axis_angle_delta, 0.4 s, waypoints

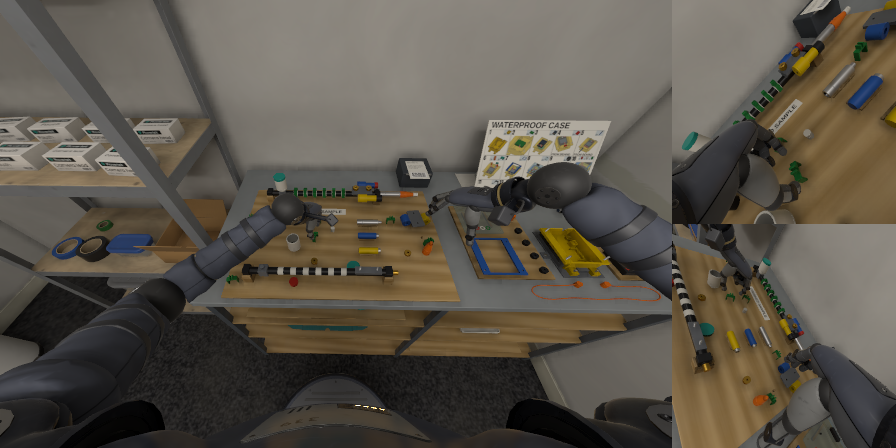R 481 -283 202, 0 0 -100, 83 56 0, 96, tips 15 -12 123, 21 106 124, 4 106 125, -13 107 122, -28 104 102. L 582 68 61, 0 0 -100, -96 28 0, 25, tips 15 -19 124, 15 -75 126, 6 -43 75, -10 -40 66, -21 -39 59. Base. Head 0 50. Camera 127 0 631, 64 0 -77, 0 -100 0

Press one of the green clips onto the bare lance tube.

right position: 0.0 0.0 0.0; thumb: 0.0 0.0 0.0; index: 0.0 0.0 0.0; ring: 0.0 0.0 0.0
left position: 0.0 0.0 -3.2; thumb: 0.0 -0.1 -0.1; index: 0.0 0.0 0.0; middle: 0.0 0.0 0.0; ring: 0.0 0.0 0.0; little: 0.0 0.0 0.1
base: 0.0 0.0 0.0
head: 0.2 0.0
